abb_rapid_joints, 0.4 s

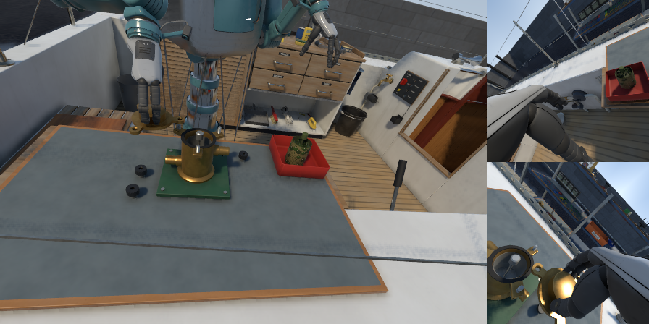R joints -30 40 14 135 10 -78 57, 305 -420 199, 0 -1 -100, 80 -60 0, 47, tips 15 16 124, 25 78 125, 5 78 125. L joints 6 7 -15 143 -4 -107 15, 369 179 285, 0 0 -100, -100 0 0, 96, tips 15 12 123, 21 -106 124, 4 -106 125. Torso joints 375. Base. Camera 720 -654 464, -43 65 -63, 73 66 19
T_ROB_R: MoveAbsJ [-30.2,40.4,14.1,134.9,10.3,-77.5,57.0], vmax, fine, tool0;
T_ROB_R: g_MoveTo 47.2;
T_ROB_R: Set_thumb [14.9,15.8,124.4];
T_ROB_R: Set_index [24.6,77.8,125.2];
T_ROB_R: Set_middle [5.3,78.3,125.1];
T_ROB_L: MoveAbsJ [6.4,6.6,-15.3,142.7,-3.7,-107.1,15.2], vmax, fine, tool0;
T_ROB_L: g_MoveTo 96.0;
T_ROB_L: Set_thumb [15.1,12.0,123.1];
T_ROB_L: Set_index [21.2,-105.7,124.2];
T_ROB_L: Set_middle [4.1,-106.2,125.3];
Set_torso [374.9];
Set_base [0.0,0.0,0.0];

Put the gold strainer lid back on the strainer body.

T_ROB_R: MoveAbsJ [-14.7,47.3,-0.9,132.1,17.9,-73.9,46.4], vmax, fine, tool0;
T_ROB_R: g_MoveTo 32.3;
T_ROB_R: Set_thumb [18.2,54.7,112.1];
T_ROB_R: Set_index [22.2,58.3,121.2];
T_ROB_R: Set_middle [5.3,58.9,119.5];
T_ROB_L: MoveAbsJ [6.3,6.7,-15.3,142.7,-3.7,-107.0,15.3], vmax, fine, tool0;
Set_base [-0.1,0.0,0.0];
